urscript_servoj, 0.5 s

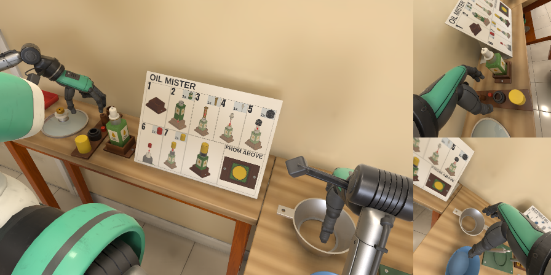R joints -23 68 75 113 85 -98 1, 352 -510 246, 0 0 -100, 100 0 0, 96, tips 15 -12 123, 21 106 124, 4 106 125, -13 107 122, -28 104 102. L joints 88 75 -71 110 103 -64 -21, 487 247 137, -1 -1 -100, -60 80 0, 70, tips 15 -4 125, 24 -90 126, 7 -89 125, -10 -40 66, -21 -39 59. Torso joints 230. Base. Camera -27 -414 705, 67 30 -68, 43 -90 3
servoj([-0.4065, 1.1806, 1.3090, 1.9686, 1.4754, -1.7071, 0.0201]) # right
rq_move(0) # right
set_thumb([0.015, -0.012, 0.123]) # right
set_index([0.021, 0.106, 0.124]) # right
set_middle([0.004, 0.106, 0.125]) # right
set_ring([-0.013, 0.107, 0.122]) # right
set_little([-0.028, 0.104, 0.102]) # right
servoj([1.5288, 1.3141, -1.2389, 1.9123, 1.8056, -1.1239, -0.3615]) # left
rq_move(68) # left
set_thumb([0.015, -0.004, 0.125]) # left
set_index([0.024, -0.090, 0.126]) # left
set_middle([0.007, -0.089, 0.125]) # left
set_ring([-0.010, -0.040, 0.066]) # left
set_little([-0.021, -0.039, 0.059]) # left
set_torso([0.230])
set_base([0.000, 0.000, 0.0000])

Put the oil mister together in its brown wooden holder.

servoj([1.4721, 1.3353, -1.3635, 1.9252, 1.7569, -0.9579, -0.4053]) # left
set_thumb([0.015, -0.003, 0.125]) # left
set_index([0.023, -0.090, 0.126]) # left
set_middle([0.006, -0.090, 0.125]) # left
set_little([-0.021, -0.040, 0.059]) # left
set_base([0.000, 0.000, 0.0002])
